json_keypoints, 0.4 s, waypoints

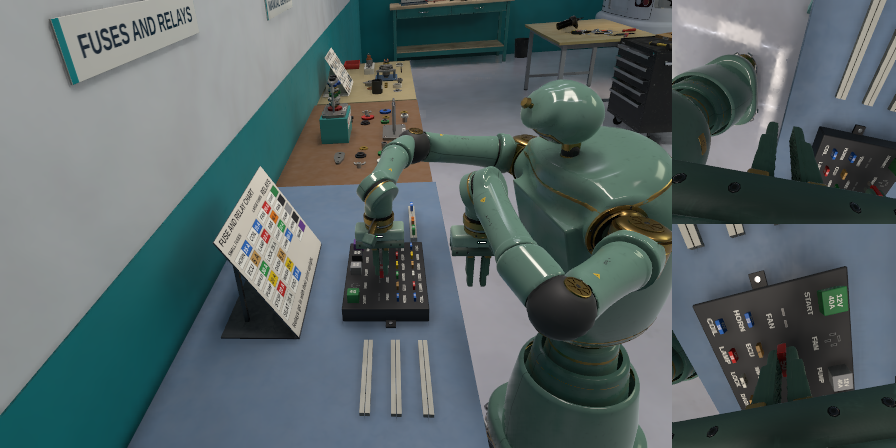R 547 -2 100, -1 -1 -100, 98 -18 -1, 8. L 369 150 152, 1 -1 -100, 99 -17 1, 15. Base. Camera 678 962 765, -3 -88 -48, -99 8 -8
{"right": {"points": [548.4, -0.8, 220.1, 533.6, 0.9, 100.2, 560.9, -4.0, 100.0]}, "left": {"points": [368.4, 150.9, 271.9, 386.6, 147.0, 152.1, 351.9, 153.0, 151.8]}, "base": [0.0, 0.0, 0.000]}

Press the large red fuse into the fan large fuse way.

{"right": {"points": [560.1, 27.0, 199.5, 549.9, 28.8, 79.6, 569.6, 25.4, 79.5]}, "left": {"points": [368.3, 150.7, 271.9, 386.4, 146.7, 152.1, 351.7, 152.7, 151.8]}}
